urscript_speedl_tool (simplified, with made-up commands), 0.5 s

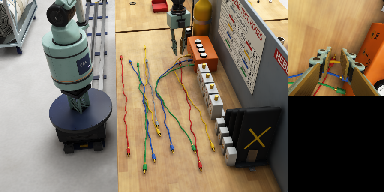R 164 1030 1621, 2 100 -9, 96 0 26, 25. Base. Camera 1895, -3 65 76, 100 4 0

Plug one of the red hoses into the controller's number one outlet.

speedl(in_tool([-0.013, 0.000, 0.070, 0.00, 0.00, 0.01]), a=5)
rq_move(230)
set_base([0.000, 0.000, 0.000])
